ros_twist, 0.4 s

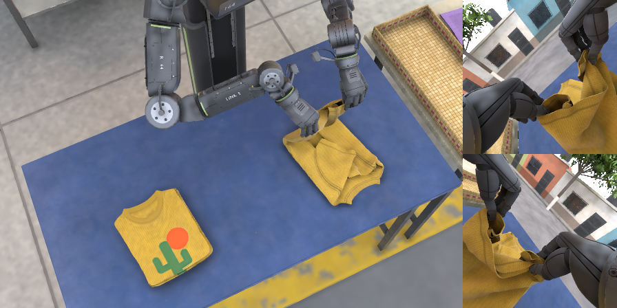R 486 -31 957, 18 10 -98, 94 29 20, 0, tips 13 29 105, 18 43 106, 4 42 106, -11 38 103, -23 40 92. L 482 99 957, 19 -8 -98, -96 21 -21, 0, tips 16 -36 106, 19 -46 107, 4 -37 103, -11 -38 102, -24 -40 92. Base. Camera 1007 -552 2268, -39 20 -90, 53 85 -4

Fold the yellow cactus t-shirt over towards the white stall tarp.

right_twist: {linear: {x: -0.003, y: 0.000, z: 0.002}, angular: {x: 0.00, y: 0.00, z: 0.00}}
right_gripper: {position: 0.000}
right_thumb: {thumb_x: 0.000, thumb_y: 0.000, thumb_z: 0.000}
right_index: {index_x: 0.000, index_y: 0.000, index_z: 0.000}
right_middle: {middle_x: 0.000, middle_y: 0.000, middle_z: 0.000}
right_ring: {ring_x: 0.000, ring_y: 0.000, ring_z: 0.000}
right_little: {little_x: 0.000, little_y: 0.000, little_z: 0.000}
left_twist: {linear: {x: -0.003, y: 0.000, z: 0.001}, angular: {x: 0.00, y: 0.00, z: 0.00}}
left_gripper: {position: 0.000}
left_thumb: {thumb_x: 0.000, thumb_y: 0.000, thumb_z: 0.000}
left_index: {index_x: 0.000, index_y: 0.000, index_z: 0.000}
left_middle: {middle_x: 0.000, middle_y: 0.000, middle_z: 0.000}
left_ring: {ring_x: 0.000, ring_y: 0.000, ring_z: 0.000}
left_little: {little_x: 0.000, little_y: 0.000, little_z: 0.000}
cmd_vel: {linear: {x: 0.079, y: -0.001}, angular: {z: 0.005}}
